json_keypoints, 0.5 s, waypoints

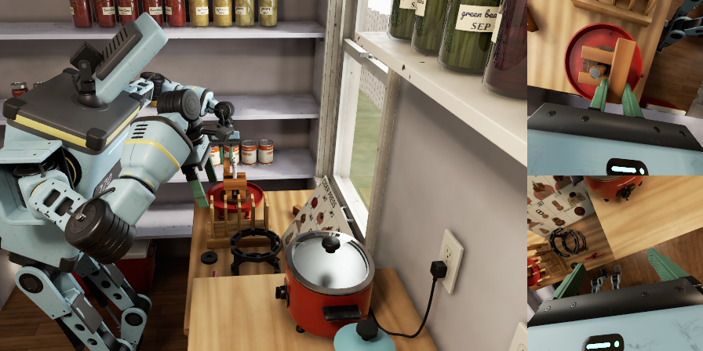R 443 -234 490, 26 0 -97, 0 -100 0, 110. L 368 504 209, 5 -26 -96, -99 -17 -1, 25. Base. Camera 638 -1146 1004, -6 89 -46, 100 8 1
{"right": {"points": [411.9, -234.2, 606.2, 442.8, -169.2, 490.2, 443.0, -299.2, 490.3]}, "left": {"points": [361.3, 535.4, 324.4, 345.3, 499.9, 208.7, 389.8, 507.6, 209.0]}, "base": [0.0, 0.0, 0.000]}

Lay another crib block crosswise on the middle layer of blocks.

{"right": {"points": [411.8, -234.3, 606.2, 442.7, -169.3, 490.2, 442.9, -299.3, 490.3]}, "left": {"points": [367.1, 540.4, 302.7, 354.5, 506.0, 187.0, 390.0, 512.5, 186.9]}, "base": [0.0, 0.1, 0.000]}
